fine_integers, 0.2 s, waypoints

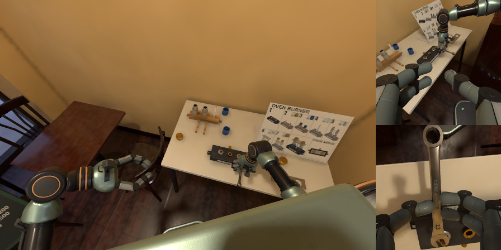R 351 -362 77, 1 8 -100, 50 86 7, 7, tips 0 -14 130, 12 10 131, -12 10 131. L 330 71 401, 11 -88 -47, -99 -7 -11, 18, tips 0 18 145, 12 -17 146, -12 -17 146. Base. Head -13 53. Camera 123 -19 884, 59 -14 -80, -23 -97 0
35144,-36243,7710,-8153,-30195,-1217,700,0,-1419,13037,1151,988,13110,-1152,994,13066,33043,7140,40076,15932,-15969,10757,1774,0,1794,14540,1151,-1671,14617,-1151,-1710,14633,0,0,0,-2318,9253

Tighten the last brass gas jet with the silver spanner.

35135,-36261,6213,-8117,-30187,-1197,0,0,229,11991,1151,-339,12224,-1152,-556,11902,33077,7203,40060,15923,-15964,10770,1759,0,1817,14548,1152,-1703,14604,-1152,-1645,14625,1,12,1,-2299,9279
